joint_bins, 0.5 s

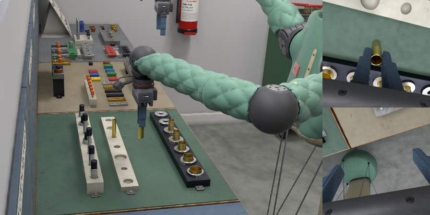R joints -19 124 27 117 -59 79 -142, 623 -401 304, 0 0 -100, 0 -100 0, 110. L joints 95 44 -92 107 -87 90 -112, 756 166 123, 0 0 -100, 9 -100 0, 17. Torso joints 602. Base. Camera 922 1613 737, -15 -92 -36, -99 14 5

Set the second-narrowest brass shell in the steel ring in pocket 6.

129 128 129 127 129 129 128 255 131 101 130 144 132 127 171 25 125 128 128 128
